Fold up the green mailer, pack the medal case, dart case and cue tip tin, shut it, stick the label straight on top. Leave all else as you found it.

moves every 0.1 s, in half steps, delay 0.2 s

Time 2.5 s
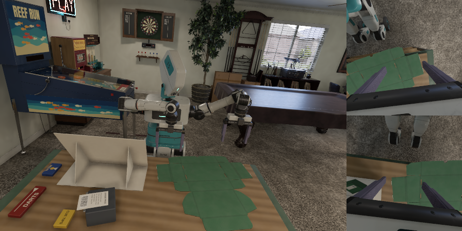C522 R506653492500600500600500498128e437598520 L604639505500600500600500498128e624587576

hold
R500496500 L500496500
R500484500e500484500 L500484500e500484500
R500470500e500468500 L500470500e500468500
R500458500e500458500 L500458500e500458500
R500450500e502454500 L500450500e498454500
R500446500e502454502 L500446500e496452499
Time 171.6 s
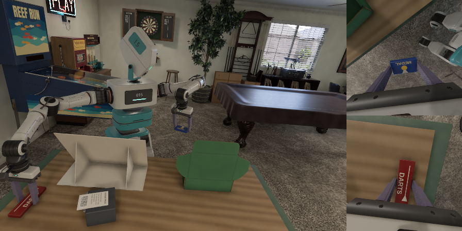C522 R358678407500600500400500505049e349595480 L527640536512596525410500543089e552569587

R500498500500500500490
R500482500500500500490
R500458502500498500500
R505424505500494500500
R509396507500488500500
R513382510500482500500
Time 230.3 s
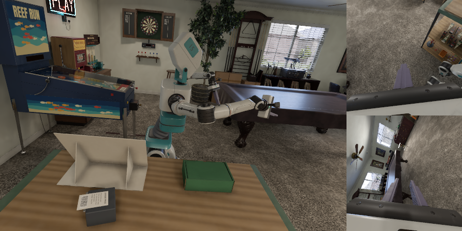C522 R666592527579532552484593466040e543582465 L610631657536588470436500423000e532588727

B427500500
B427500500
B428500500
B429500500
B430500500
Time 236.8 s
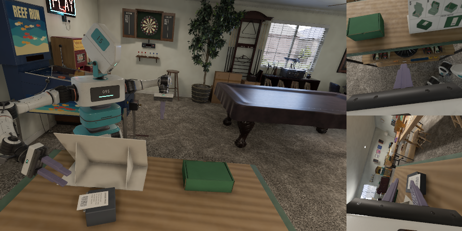C522 R408635398591532474464593490040e299603473 L492631550501588453400500498000e493588655

R496580497507500477500
R505574495504500482500e530552500
R519560494
R531542492500500498500
R538524491
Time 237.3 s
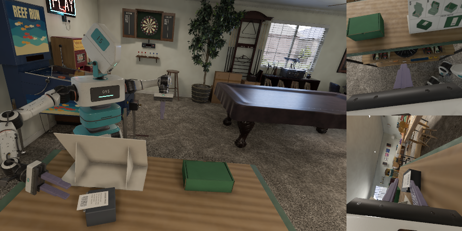C522 R408653398596517476481598494040e304617473 L492631550501588453400500498000e493588655

R540512489
R542508489
R531506492
R515504496500502500500
hold
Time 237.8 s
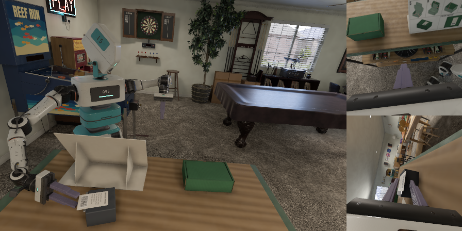C522 R419660396596516477482598495040e317623471 L492631550501588453400500498000e493588655

hold
hold
R500500500500500500460
hold
hold
hold
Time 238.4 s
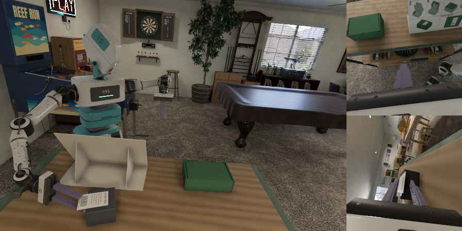C522 R420660395596516476482598495040e317623471 L492631550501588453400500498000e493588655

hold
hold
R498506500
R498496500
R498482500
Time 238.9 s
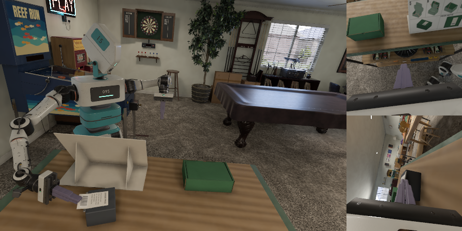C522 R420659395596515476483598495000e317623471 L492631550501588453400500498000e493588655

R498466500
R498458500
R500456502500500498500
R500444500501500496500
R500422500503498492500
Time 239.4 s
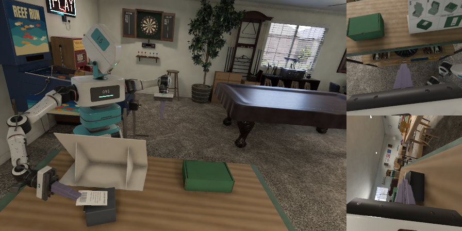C522 R420653395596516476482598495000e314619470 L492631550501588453400500498000e493588655

R500428500503498492500
R502466502
R500494500
hold
hold
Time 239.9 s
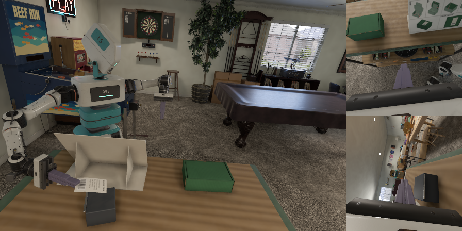C522 R420637395596512476486599496000e311613470 L492631550501588453400500498000e493588655

hold
R502500500
hold
R502500502
hold
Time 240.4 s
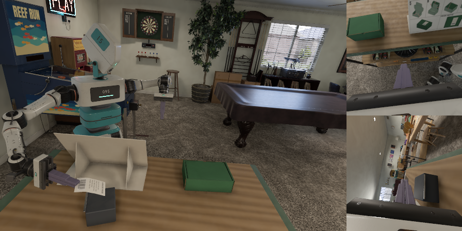C522 R420638395596512476487599496000e311614470 L492631550501588453400500498000e493588655

R500500500
hold
R502492500
R505454507501502496500
R508414513501502492500
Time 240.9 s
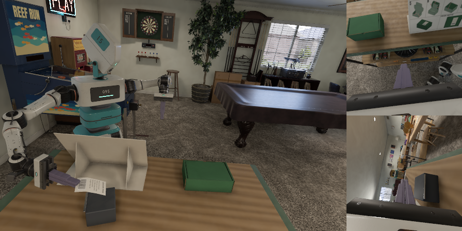C522 R420637395596512476487599496000e311613470 L492631550501588453400500498000e493588655

R510394517501502492500
R510392517503502492500
R510392517503502492500e481454504
R511394520501502492500e490454499
R517394520501502490500
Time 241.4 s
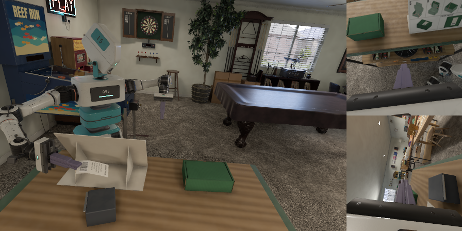C522 R422616399596507475492600498000e306606471 L492631550501588453400500498000e493588655

R525398522501502490500
R541406526499504490500
R556416534496506487500
R571432540496508485500
R577444543496508487500
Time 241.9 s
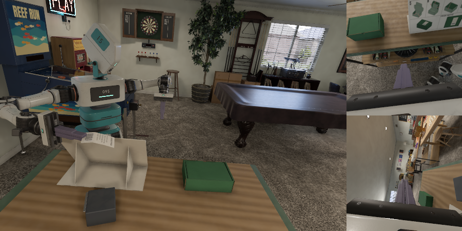C522 R430585405596497471502600498000e307594470 L492631550501588453400500498000e493588655

R580456551495510489500
R579462557497512490500
R576470565499512492500
R571476572501512496500
R564488577502512500500
